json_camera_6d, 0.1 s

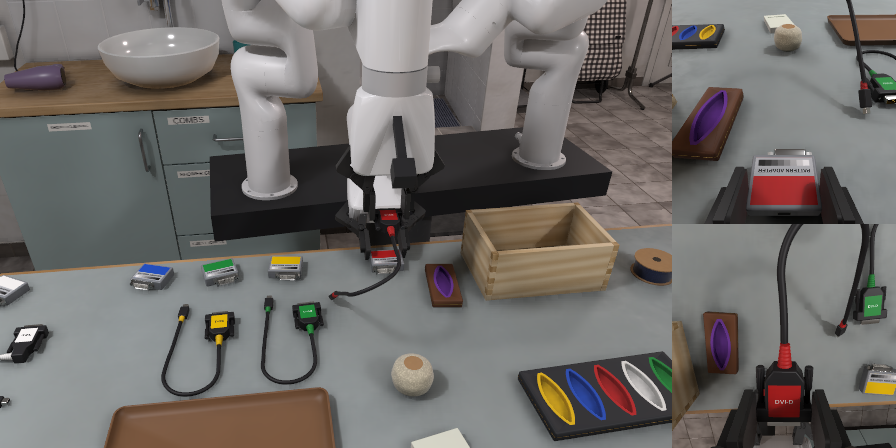R 69 -33 733, 1 86 51, -100 4 -5, 38. L 76 29 876, 7 85 -53, -100 5 -6, 49. Camera 515, -1 -85 -53
{"right": {"position": [0.069, -0.033, 0.733], "rotation": [0.058, 0.512, -0.857, -0.998, 0.037, -0.046], "gripper": 0.038}, "left": {"position": [0.076, 0.029, 0.876], "rotation": [0.024, -0.530, -0.847, -0.997, 0.049, -0.059], "gripper": 0.049}}

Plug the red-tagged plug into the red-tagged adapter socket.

{"right": {"position": [0.075, 0.009, 0.766], "rotation": [0.074, 0.506, -0.859, -0.997, 0.050, -0.057], "gripper": 0.000}, "left": {"position": [0.076, 0.029, 0.876], "rotation": [0.024, -0.531, -0.847, -0.997, 0.050, -0.059], "gripper": 0.040}}
